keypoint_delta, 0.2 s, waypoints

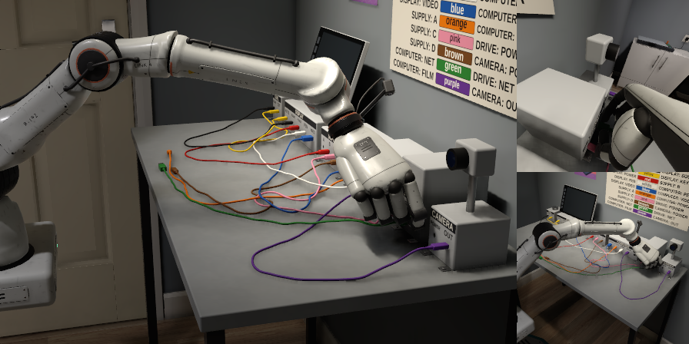R 262 495 1218, 36 92 15, 28 5 -96, 8, tips 20 47 152, 26 88 157, 9 64 89, -14 62 79, -32 59 72. Base. Camera 1327, 0 31 95, 100 1 0

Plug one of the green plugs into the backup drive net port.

R500501501499500503501500494t499498501i499500499m500500500r500500500l500500500 B500500500
